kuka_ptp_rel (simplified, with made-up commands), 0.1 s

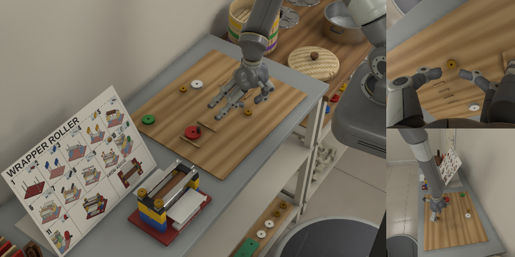R joints 18 45 10 122 -32 17 -38, 484 -69 54, 0 0 -100, 65 76 0, 35, tips 0 -31 158, 30 125 157, 0 28 160, -30 125 157. Torso joints 912. Base. Camera -48 1265 1397, 34 -61 -71, -88 -47 -2

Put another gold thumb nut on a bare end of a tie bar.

PTP_REL {A1 -0.10, A2 -0.02, A3 -0.04, A4 0.02, A5 0.03, A6 -0.01, A7 0.04}
